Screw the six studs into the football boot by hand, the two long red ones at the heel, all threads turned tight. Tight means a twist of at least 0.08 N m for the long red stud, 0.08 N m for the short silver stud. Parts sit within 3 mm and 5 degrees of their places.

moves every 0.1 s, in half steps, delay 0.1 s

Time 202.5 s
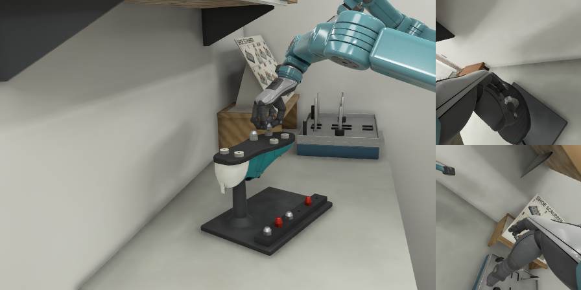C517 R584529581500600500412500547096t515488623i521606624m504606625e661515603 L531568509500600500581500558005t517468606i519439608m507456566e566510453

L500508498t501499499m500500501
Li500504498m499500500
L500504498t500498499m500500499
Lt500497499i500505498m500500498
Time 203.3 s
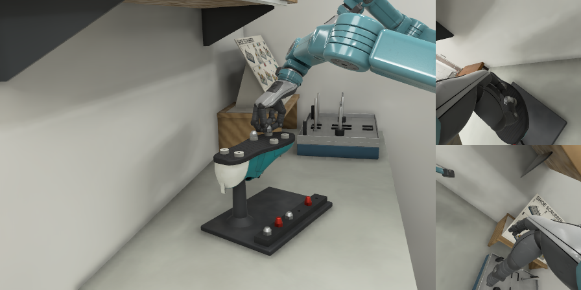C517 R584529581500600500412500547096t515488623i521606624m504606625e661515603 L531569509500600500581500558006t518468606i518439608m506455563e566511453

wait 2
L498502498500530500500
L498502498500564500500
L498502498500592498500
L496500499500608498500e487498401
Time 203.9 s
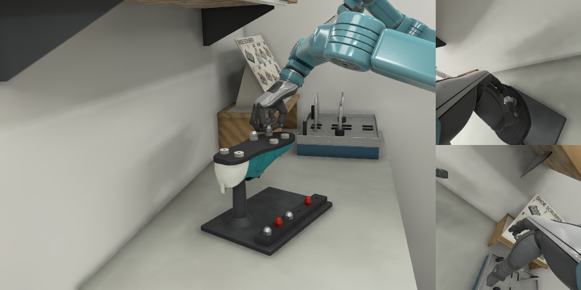C517 R584529581500600500412500547096t515488623i521606624m504606625e661515603 L531569509499600500592500540006t518468606i518439608m506455563e564510447

L496500499500616500500
L496500501500618500500
L496500501500614500500
L498500500502608500500e497532440
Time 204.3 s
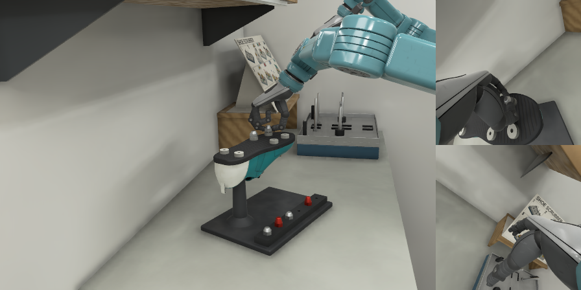C517 R584529581500600500412500547096t515488623i521606624m504606625e661515603 L530569509500600499593499463006t518468606i518439608m506455563e562513427

L498500502502600500500
L498500502502596500500
L498500502502596500500t500498499i501504498
L498500502500596502500t500499500i500501500
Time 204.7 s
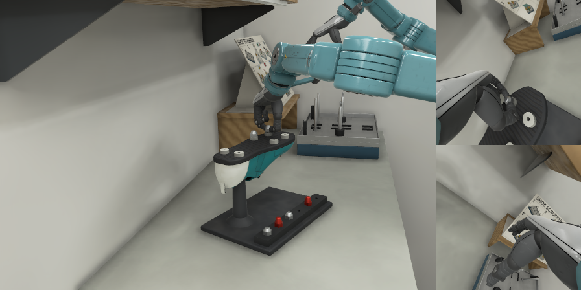C517 R584529581500600500412500547096t515488623i521606624m504606625e661515603 L530569509501600499545499410005t518468606i518439608m506455563e561520418

L498500502500574502500t500501500i500499500
L500500500500506500500t500502500i500498500
L500502498500440500500t500503501i500498500
L500500498500410502500t499503501i499497500
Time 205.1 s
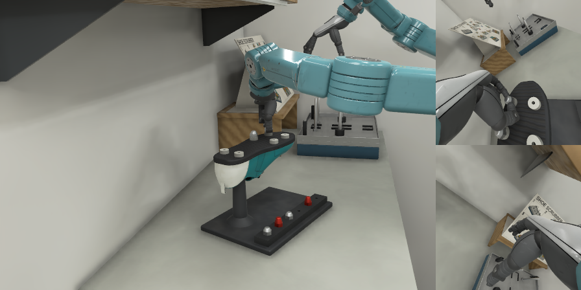C517 R584529581500600500412500547096t515488623i521606624m504606625e661515603 L530569510501600500504500400007t519469606i518438608m506455563e559526422

L502498500500406502500t499505500i499495500m500501503
L502498500500404500500m500501507
L500500498500402500500m500502507
L500500498500396500500m500501507
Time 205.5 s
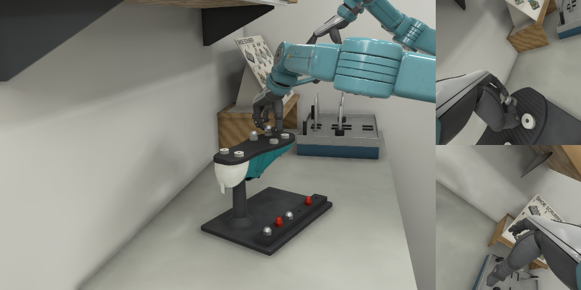C517 R584529581500600500412500547096t515488623i521606624m504606625e661515603 L530569509500600499564499423014t518474606i517433608m506456566e561518419

L502500500502388500500m500500505
L502500502500384500500t500495500i501505500m500499504
L502500500500382500500
L504500499500388500500i501505500
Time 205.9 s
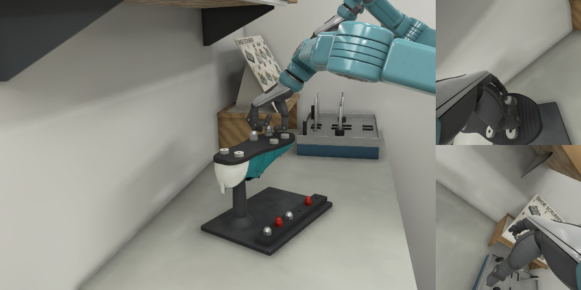C517 R584529581500600500412500547096t515488623i521606624m504606625e661515603 L530569509501600500599499490014t518474606i517433608m506457573e561513433

L504500501498404500500t500502500i500500499e517500590
L502502502498444500500t500500499i500501499m500500499
L500500500498508500500t500497498i500504498m500500497
L500500498500562500500t500494498i500506498
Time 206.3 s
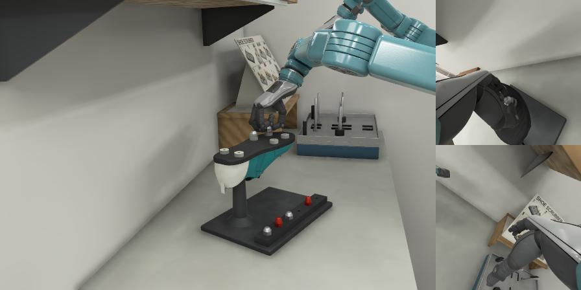C517 R584530581500600500412500547096t515488623i521606624m504606625e661515603 L531569509500600500586500551010t517472606i518437607m506456574e564513450

L498500498500596498500t500500501i500500501m500500501
L498500500500612498500t500500501i500500501e488506394
L498500500500618500500t500498500i500502500m500500501
L498500500502616500500t500495498i501505498m500500497
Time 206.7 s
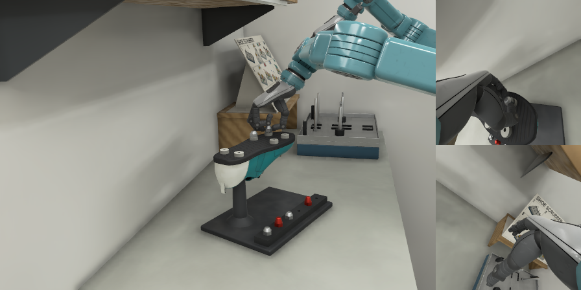C517 R584529581500600500412500547096t515488623i521606624m504606625e661515603 L530569509500600499600500495008t518470606i518438608m506456573e561514435

L498500500502610500500i501505497e496532425
L498500500502606500500t500494497i501506497m500500497
L498500502502600500500t500495498m500500497
L498500502502596500500
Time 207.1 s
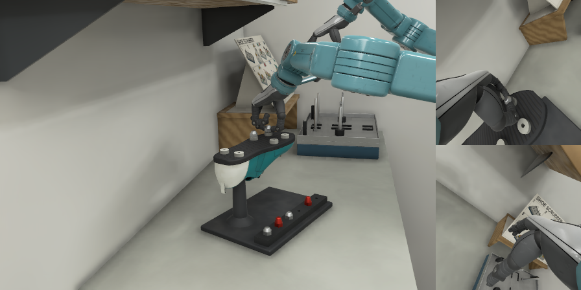C517 R584529581500600500412500547096t515488623i521606624m504606625e661515603 L530569509500600499567499426006t518469606i518439607m506456570e561520419

L498500502502596500500t500498499i500503499m500500499
L498500502502596500500t500501500i501500500m500500502
L498500502502548500500i500499500e495514519
L498500500500474500500t500502500i500498500
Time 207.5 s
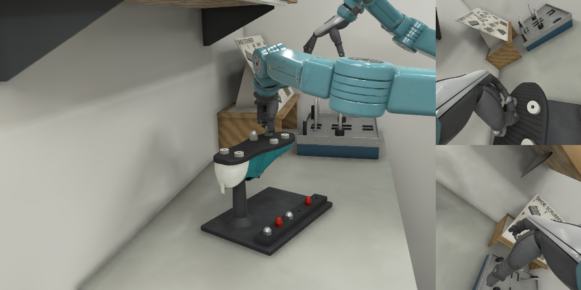C517 R584529581500600500412500547096t515488623i521606624m504606625e661515603 L530569509500600500505500400006t518469606i518438608m506456569e559528421

L500500498498424500500t499503500i499497500
L502498498500408500500t499504500i499496499
L502500500500406500500i499496500m500500501
L502500500500402500500t500502500m500500502
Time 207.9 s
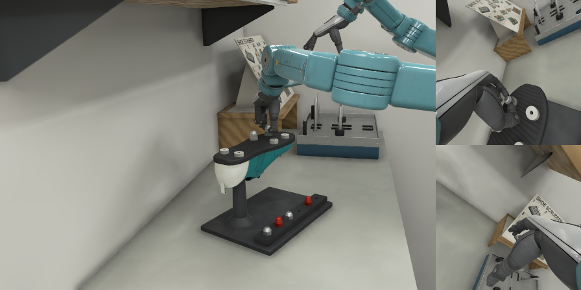C517 R584529581500600500412500547096t515488623i521606624m504606625e661515603 L530569509500600499541499409011t517472606i518435608m506456570e560523418

L502500500500398500500m500500503e499478537
L502498500500392502500i500499500
L500500500500386502500t500498500i500502500m500500502
L502500500500384502500t500495500i500505500e506480597
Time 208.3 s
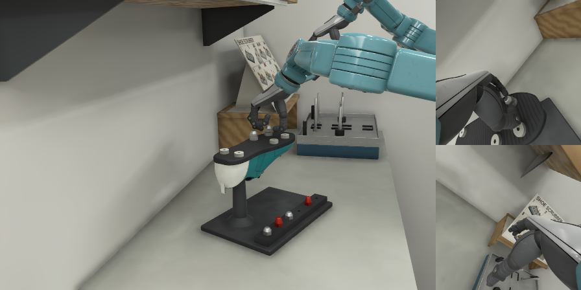C517 R584529581500600500412500547096t515488623i521606624m504606625e661515603 L530569509501600499591499458014t517474606i517432608m506456573e560517425

L502500500500384500500
L504498499500394500500i500505500e514494599
Re502498500 L504502501500412500500t500501500i500501500e518494584
L500502502500468500500t500499499i500502499m500500499e514480534
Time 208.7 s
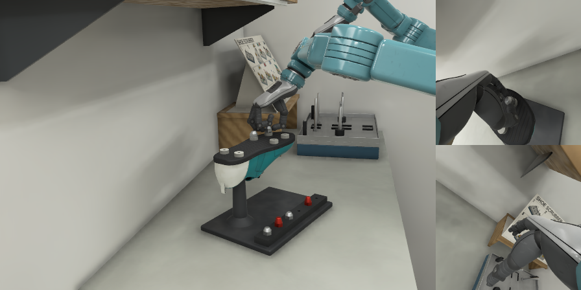C517 R584529581500600500412500547096t515488623i521606624m504606625e661515603 L531568509500600500593500536009t517471607i518437608m506457574e562515445

L498502500500532498500t501497498i501503497m500500497
L498498498500580498500t501495498i501506497
L500500498500604500500t501495498m500500497
L498500498500616500500t500495498i501505499m500500497
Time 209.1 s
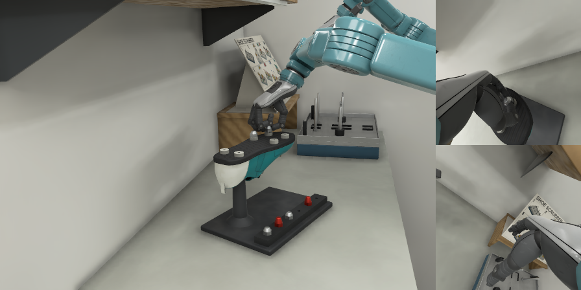C517 R584529581500600500412500547096t515488623i521606624m504606625e662514603 L531569509500600500596500527007t518470606i518439607m506456571e563512443

L498500500500618500500m500500497
L498500500500614500500m500500497
L498500500502608500500m500500497e498530435
L496500501502602500500
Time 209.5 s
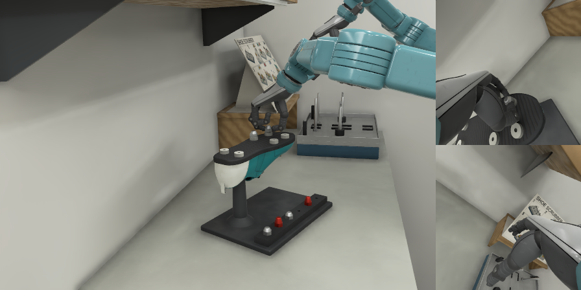C517 R584529581500600500412500547096t515488623i521606624m504606625e662514603 L530569509500600499586500449006t518469606i518438608m506456568e561517424

L496500503502598500500m500500497
L496500503502596500500t499497498i500504498
L498500502502596500500t500499499i500502499m500500501
L498500502502584500500t500501500i500499500
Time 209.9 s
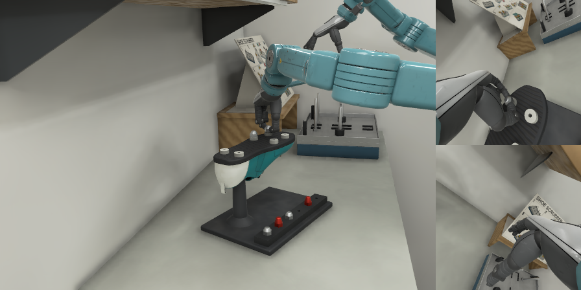C517 R584529581500600500412500547096t515488623i521606624m504606625e662514603 L530569509500600499532499405006t518469606i518438608m507456565e560524419

L498500500502522500500t500502500e498506509
L498500498500452500500t499503500i500498500
L500500498500414500500t499503500i500497500
L502500500502406500500t499504500i499495500
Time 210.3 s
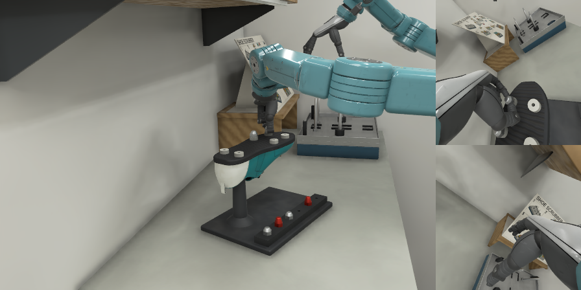C517 R584529581500600500412500547096t515488623i521606624m504606625e662514603 L530569509500600499515499401009t518471606i518437608m506456566e559526420

L502500500502404498500m500500504
L500500498502400498500m500500506
L500500498500396500500m500500506
L502498500500390500500
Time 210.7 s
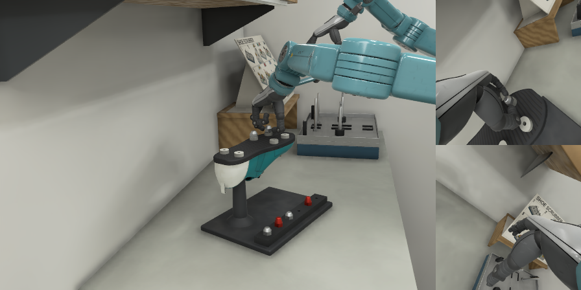C517 R584529581500600500412500547096t515488623i521606624m504606625e662514603 L530569509501600500574499433015t518475606i517432608m506457570e561519420

L502498502500386500500t500496500i500504500m500500502
L502500502500382500500t500495500i501505500
L502502500498386500500i501505500
L504502499498400500500t500497500i501505500e514502595
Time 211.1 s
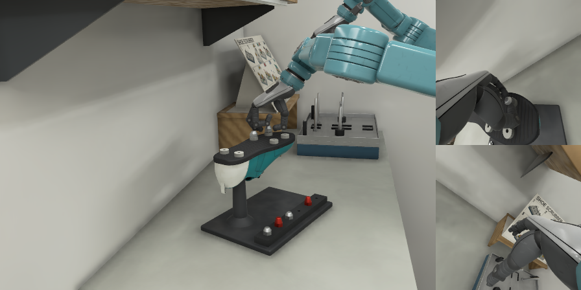C517 R584529581500600500412500547096t515488623i521606624m504606625e662514603 L530569509500600501600499506011t518472606i517435608m506457574e561515437

L504500501498422500500t500501499i500501499e516496574
Re498504500 L502502502500456500500t500499498i500502498m500500498
Lt500497498i500503498m500500497
Lm500500497
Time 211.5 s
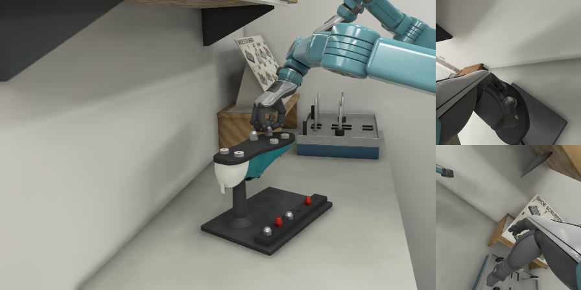C517 R584529581500600500412500547096t515488623i521606624m504606625e662514603 L531569509499600500582500558009t517471606i518438607m506457573e564515452

Lt501497500m500500497
L500500500500502500500t501497499i501504499m500500497
L498500500500532498500m500500497e496490470
L498500498500572498500t500497499i501505499m500500497
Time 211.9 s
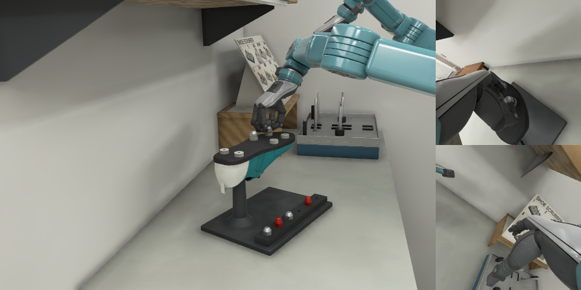C517 R584529581500600500412500547096t515488623i521606624m504606625e661515603 L531569509500600500581500558006t518469606i518439607m507456569e564515452

L498500498500602500500i501506498m500500497e486490405
L496500499500612500500t501496498m500500497
L496500501500616500500m500500497
L498500500500618500500t500496497m500499498e495526407
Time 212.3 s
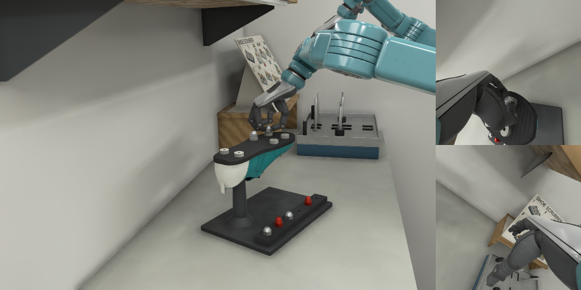C517 R584529581500600500412500547096t515488623i521606624m504606625e662514603 L531568509500600500600500499006t518469607i518439608m507456566e561513436

L498500502502614500500m500499498
L498500502502604500500
L498500502502598500500
L498500502500596500500
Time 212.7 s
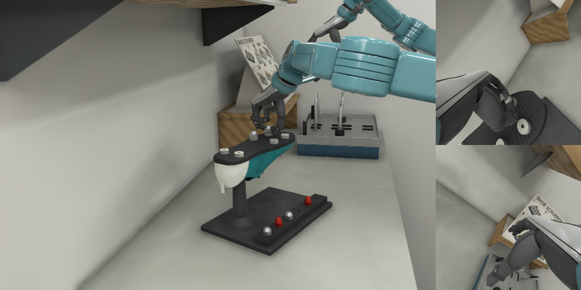C517 R584529581500600500412500547096t515488623i521606624m504606625e661515603 L530569509500600500569500428006t517469606i518439608m507455563e561520420

L498500502500596500500t500497498
L498500502500600500500t500499499i500502499e487550539
L498500502500604500500t500501500i500499500
L500500502500550500500
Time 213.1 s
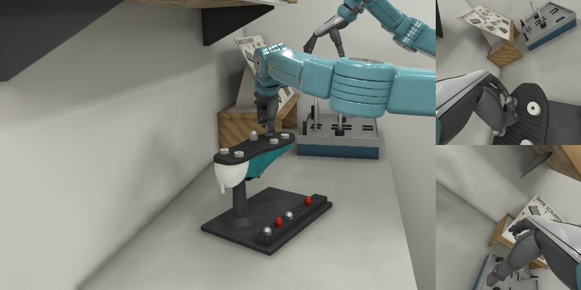C517 R584529581500600500412500547096t515488623i521606624m504606625e661515603 L530568510500600500507499400006t518469606i518439608m507455563e559529421

L500500500500468502500t499502500i500498500
L501500496498414502500t499503500i500497500
L502500498500400500500t499505500i499495500m500500501
L502500500500400500500t500504500i499495500m500501505
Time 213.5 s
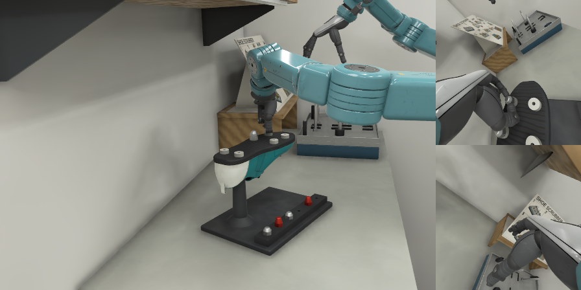C517 R584529581500600500412500547096t515488623i521606624m504606625e661515603 L530568509500600499513500401010t517471606i518437608m507455563e559529421

L502500500500400500500t500502500m500500506
L502500498502398500500m500500506e499484525
L500500498502392500500m500500506
L500500500500388500500t500498500i500502500m500501506
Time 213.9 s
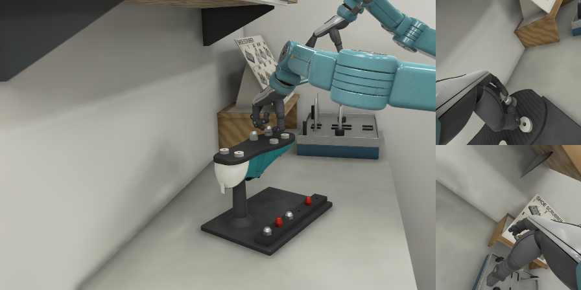C517 R584529581500600500412500547096t515488623i521606624m504606625e661515603 L530569509500600499574500433016t517475607i517432608m507456569e560524420

L502498500500384500500t500495500i500505500
L504500499500382500500e507482600
L504500499498384500500i501505500e514482609
L502500502498394500500t500501500i500502500e526464605
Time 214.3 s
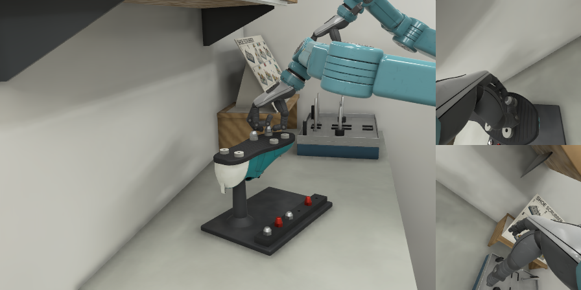C517 R584529581500600500412500547096t515488623i521606624m504606625e661515603 L531569509501600501600499508010t517471607i517436608m507457574e560521437

L502500502498450500500t500501499i500502499m500500499
L500498500500522500500t501497498i501504498m500500497e501478482
L497502496500578498500t501495498i501506497
L498500498500604500500m500500497
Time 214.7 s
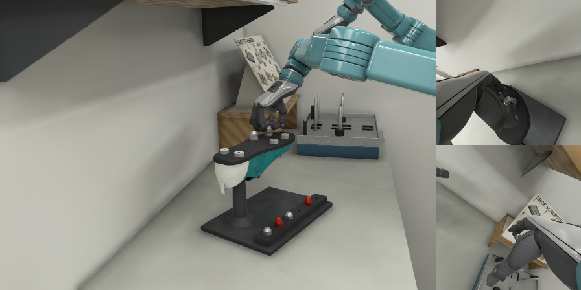C517 R584529581500600500412500547096t515488623i521606624m504606625e661515603 L531569509500600500591500542008t517471606i518438607m507457573e563515447

L498500500500616500500t500495498i501505498m500500497
L498500500500618500500m500500497
L498500500502614500500m500500497
L498500502502610500500t500496498i501506498m500500497
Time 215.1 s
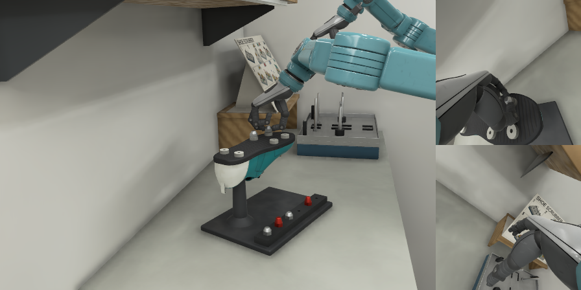C517 R584529581500600500412500547096t515488623i521606624m504606625e662514603 L530568509500600499594500466005t518468606i518439607m507457569e560518427

L498500502502606500500m500500497
L498500502500600500500
L498502502500598500500t500498499i500504499
L498502502500598500500t500499500i500501500m500500501e493528526
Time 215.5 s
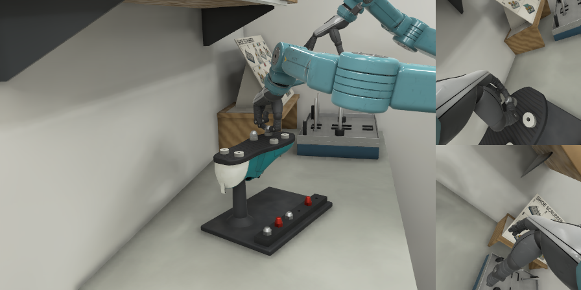C517 R584529581500600500412500547096t515488623i521606624m504606625e662514603 L530568509500600500545499411005t518468606i518439608m507457566e560525418

L498500502502576500500t500501500i500499500
L498502502500506500500t500502500i500498499
L500502500498440500500t499503500i500498499
L502500498500408502500t499503501i500497500
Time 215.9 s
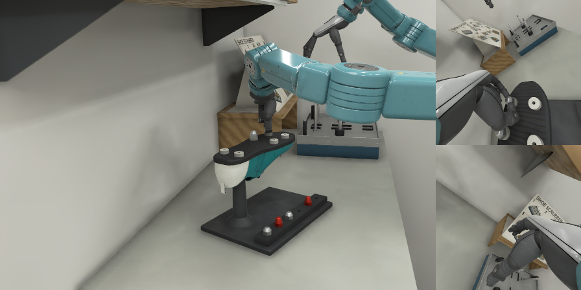C517 R584529581500600500412500547096t515488623i521606624m504606625e661515603 L530569510501600500504500400007t518469606i518438608m507457567e559529422

L502500498500402502500t499505500i499495500m500500502e510456486
L500500498500400500500t500503499m500500505e504470509
L502498500500396500500t500502499m500500506
L502500500502390500500
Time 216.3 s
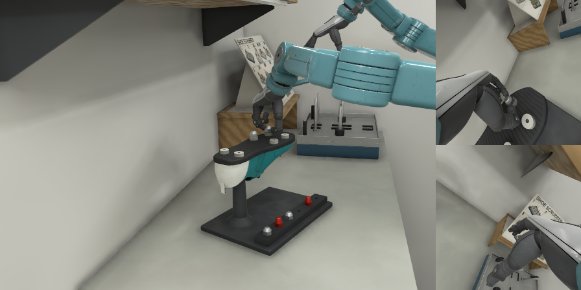C517 R584529581500600500412500547096t515488623i521606624m504606625e661515603 L530569509500600499565499424014t517474606i517433607m507457569e560522419

L502498500500386502500m499499503
L502500500500384500500t500495500i500505500
L502500500500382500500m500500501
L502500500500390500500e513496599
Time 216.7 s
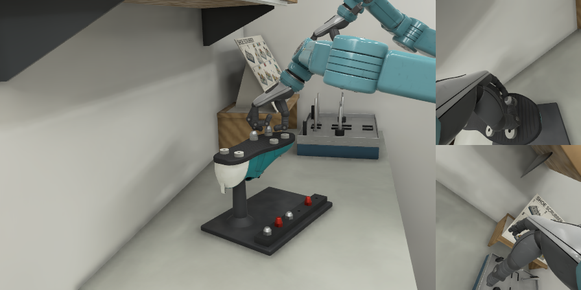C517 R584529581500600500412500547096t515488623i521606624m504606625e661515603 L530568509500600500600500494014t517474606i517433607m506456574e560519433

L504502501498406500500t500501500i500501500e521486588
L502502500498456498500t500500499i500501499m500500499
L500500500500520500500t501497499i501504499m500500497e501482484
L498502498500574500500t501495499i501505498
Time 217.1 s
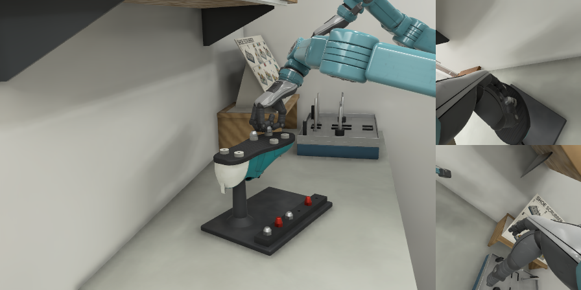C517 R584529581500600500412500547096t515488623i521606624m504606625e661515603 L531568509500600500586500552009t517471606i518437607m506457574e563517450

L498500498500602500500t501496499i501505498m500500497
L498500500500614498500t500495498i500505498m500500497
L498500500500618498500m500500497
L498500500502616500500t500495498m500500497
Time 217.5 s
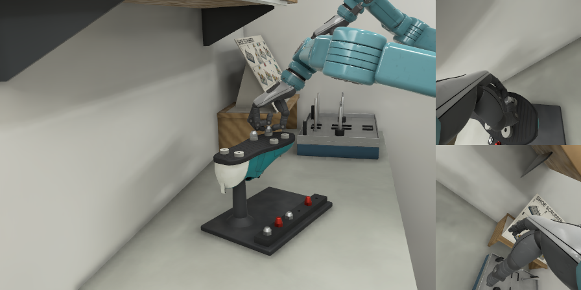C517 R584529581500600500412500547096t515488623i521606624m504606625e662514603 L530569509500600500600500491006t518469606i518439607m506457570e561516433

L498500500502612500500i501505498m500500497
L496500503502606500500m500500497
L496500503502602500500i501506498m500500497
L496500503502600500500t500497498i501504498
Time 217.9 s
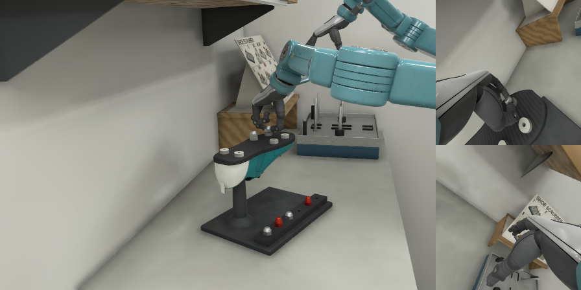C517 R584529581500600500412500547096t515488623i521606624m504606625e662514603 L530568509501600499563499423006t518468606i518439607m507457566e560523419

L498500502502598500500t500499499i500502499m500500501
L498500502502586500500t500501500i500499500e492524534
L498500502502522500500t500502500i500499500
L498500500500450500500t500503501i500498500
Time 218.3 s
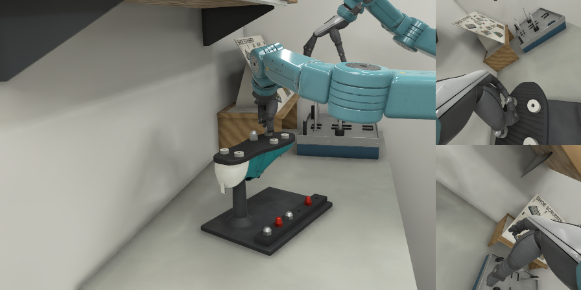C517 R584529581500600500412500547096t515488623i521606624m504606625e662515603 L530568510500600499501499400006t518469606i518438607m507457566e559530422

L500498498500412500500t499503501i499497500
L502500498502404500500t499504500i499496500
L502502500500400500500i499496500m500500504
L502500500500396500500m500500506
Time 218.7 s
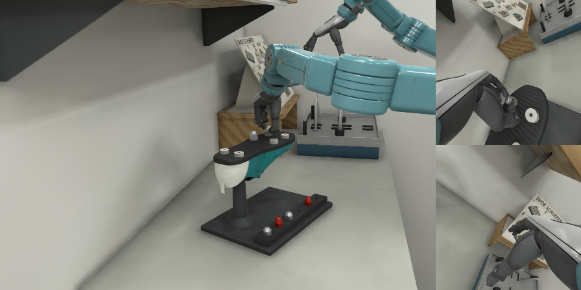C517 R584529581500600500412500547096t515488623i521606624m504606625e661515603 L530569509500600499547499412011t518472607i518435607m507457566e560525418

L502498500500390502500m500500506
L502498500502386502500m500500504
L500500500500384500500t500495500i500505500m500500503
L500500500500382500500
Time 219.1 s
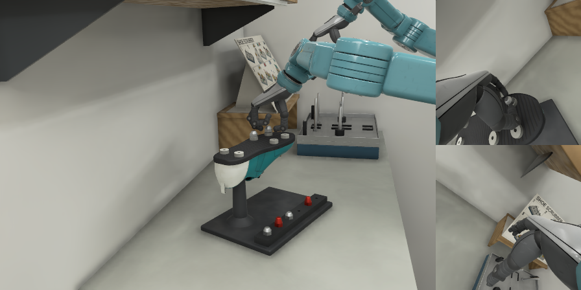C517 R584529581500600500412500547096t515488623i521606624m504606625e661515603 L530569509500600500595500469015t517474606i517432608m507457573e560519428

L504500499500388500500
L506502501500404500500t500502500i500500499e517492590
L502502502498430498500t500500499i500501499m500500499e520486572
L500500500498464498500t501497498i501504498m500500497
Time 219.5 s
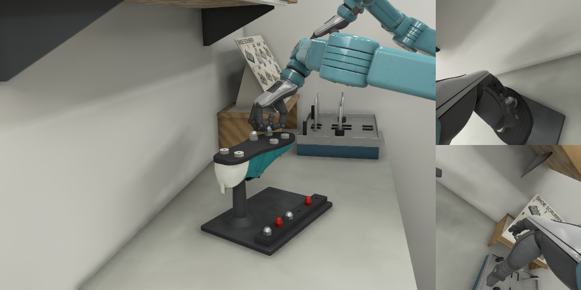C517 R584529581500600500412500547096t515488623i521606624m504606625e661515603 L531569509500600501590500545009t517471607i518437607m507457574e562518447

Lt501495498i501505498
Lt501500500i500500501m500500501
Lt500500501
L500500500500504500500t500498500i500501500m500500501
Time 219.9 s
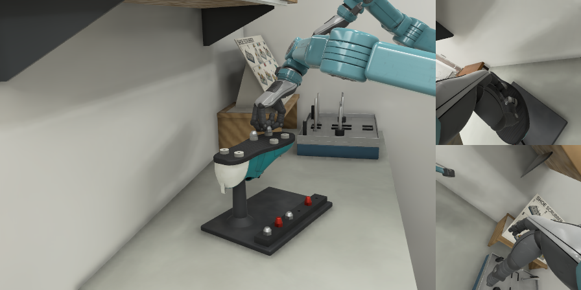C517 R584529581500600500412500547096t515488623i521606624m504606625e661515603 L531568509500600500581500558006t518470605i518439606m507457572e564517452

L500502500500536500500t500495499i500504499m500500497
L498500500502576500500t500495498i501505498e485492430
L496500499502604500500t500495498i501506498m500500497
L496500501500614500500m500500497e489506396
